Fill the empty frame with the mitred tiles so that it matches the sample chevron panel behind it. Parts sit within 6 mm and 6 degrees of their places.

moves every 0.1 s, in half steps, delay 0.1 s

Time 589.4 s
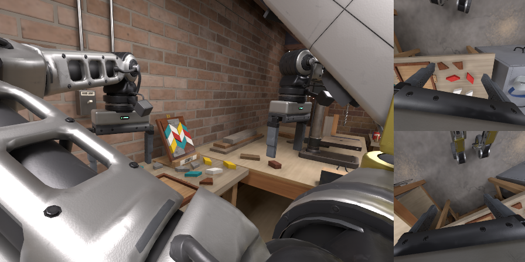C512 R553540372500600500419500441110e623497390 L455548357500600500419500441110e444504287

hold
R500494500 L500494500
R500482500e500482500 L500482500e500482500
R500466500e500464500 L500466500e500464500
R500454500e500456500 L500454500e500456500
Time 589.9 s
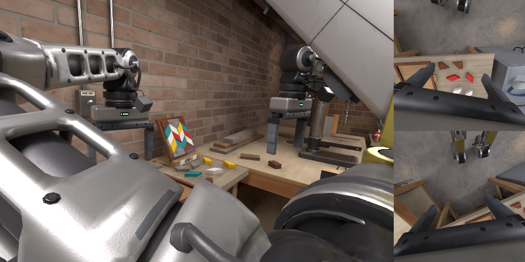C512 R553536372500600499419500441110e622495390 L455545357500600500419500441110e444502287

R500450500e500456500 L500450500e502456500
R500452500e500458500 L500452500e502456500
R500460500e500460500 L500460500e500460500
R500462500e500460500 L500462500e500462500
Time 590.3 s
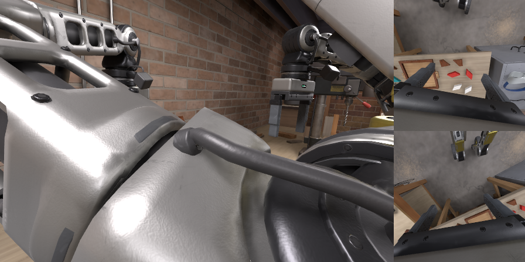C512 R554526372500600500419500441110e622485389 L455534357500600500419500441110e444492287

R500466500e500462500 L500466500e498462500
R500480500e502470502 L500480500e498470498
hold
R500500500
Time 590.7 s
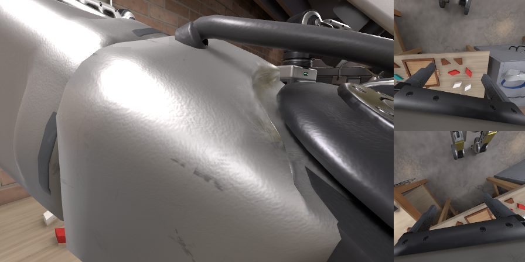C512 R554520372500600500419499441110e622477390 L455528357500600500419500441110e444484287

hold
hold
hold
L500498500 B501500496
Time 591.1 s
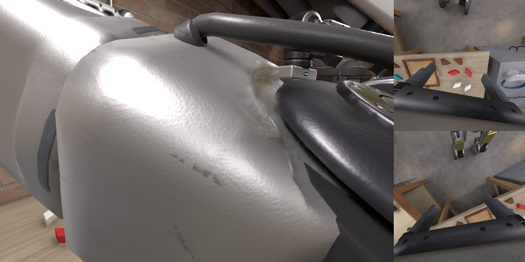C512 R554520372500600500419500441110e623477390 L455528357500600500419500441110e444484287

B504500486
B508500471
L502500504 B513499457
B516499445
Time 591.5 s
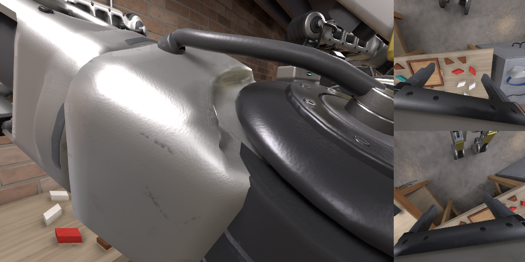C512 R557520374500600500416500446110e626477388 L458528365500600500416500446110e443484293

R502500502 B519499437
R502500500 B520499432
B520499430
B519499432
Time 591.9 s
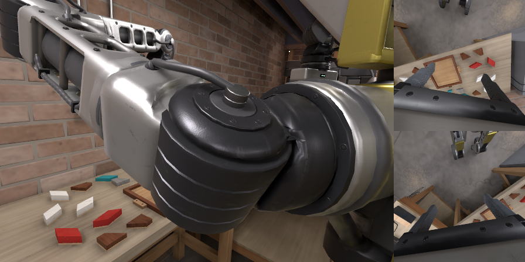C512 R572520381500600500406500467110e644477378 L474528395500600500406500466110e443484330

R502500500 L502500500 B518499438
L500500500 B515499447
B512499459
B508500472
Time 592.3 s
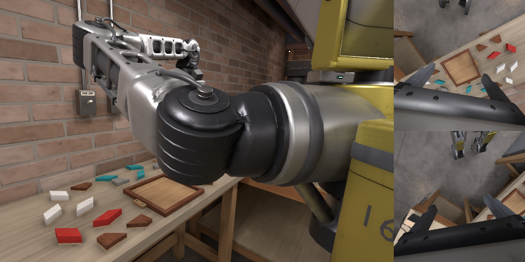C512 R585520384499600500402499483110e654477369 L489528414500600500402500482110e448484355

R498498498 L498500498 B504500487
R496498500 L496500496 B505500498
B513500501
B524500501
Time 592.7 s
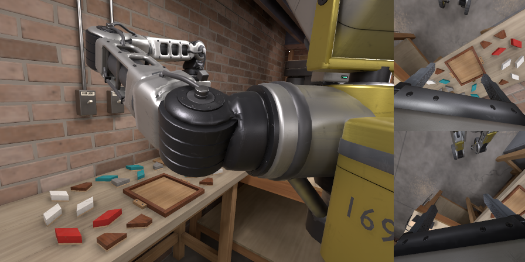C512 R586520385500600500401500485110e655477368 L491528416500600500401500484110e449484359

B535500500
B544500500
B552500500
B558500500
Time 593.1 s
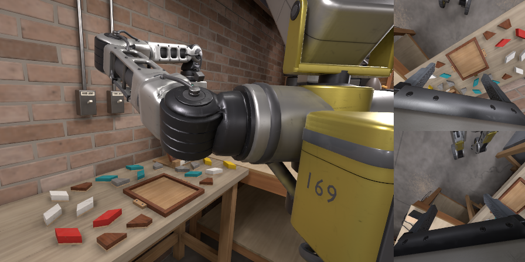C512 R583520401500600500401500485110e653477383 L488528433500600500401500484110e447484373

R500502502 B562500500
B564500500
B565500500
B564500500
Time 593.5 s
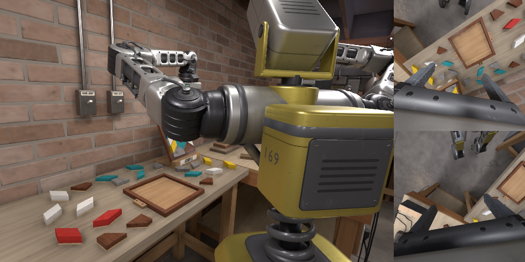C512 R579520429500600500401500485110e649477409 L484528460500600500401500484110e442484399

B560500500
B555500500
B548500500
B540500500
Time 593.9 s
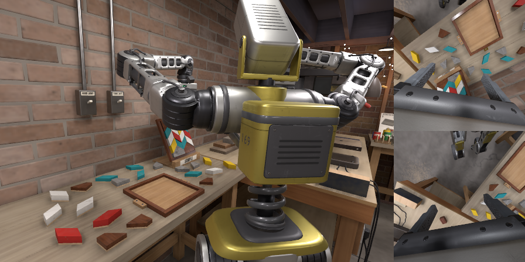C512 R575520455500600500401500485110e644477436 L480528486500600500401500484110e438484426

B531500500
B521500500
B510500500
B502500504
